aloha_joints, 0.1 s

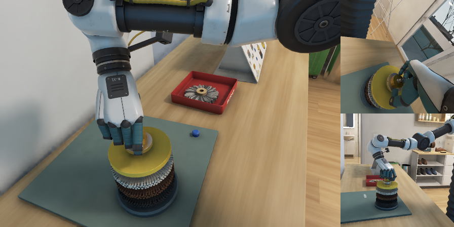R joints 55 28 38 52 -106 -103, 523 -400 949, 0 0 -100, 3 100 0, 27, tips 16 18 107, 16 76 108, 6 44 75, -10 40 66, -21 39 59. Torso joints 435. Base. Camera 513 -91 1250, -15 -77 -62, -97 24 -6
[0.956, 0.481, 0.660, 0.901, -1.849, -1.798, 0.28, 0.016, 0.018, 0.107, 0.016, 0.076, 0.108, 0.006, 0.044, 0.075, -0.010, 0.040, 0.066, -0.021, 0.039, 0.059, 0.435, 0.000, 0.000, 0.000]

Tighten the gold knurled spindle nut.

[0.952, 0.481, 0.667, 0.902, -1.849, -1.793, 0.23, 0.017, 0.023, 0.107, 0.017, 0.071, 0.108, 0.006, 0.044, 0.075, -0.010, 0.040, 0.065, -0.022, 0.039, 0.059, 0.435, 0.000, 0.000, 0.000]
